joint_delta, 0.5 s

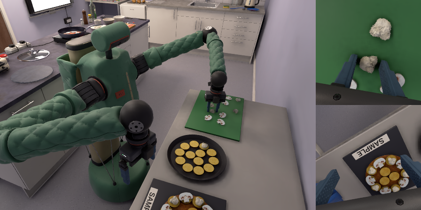R joints 136 71 -113 107 -70 105 -139, 643 -492 223, 0 0 -100, 8 100 0, 110. L joints 118 50 -114 120 104 -80 5, 656 200 24, 0 0 -100, 87 49 0, 40. Torso joints 485. Camera 921 -825 775, -44 69 -58, 84 54 1

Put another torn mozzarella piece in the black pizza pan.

L500500500501498500501498
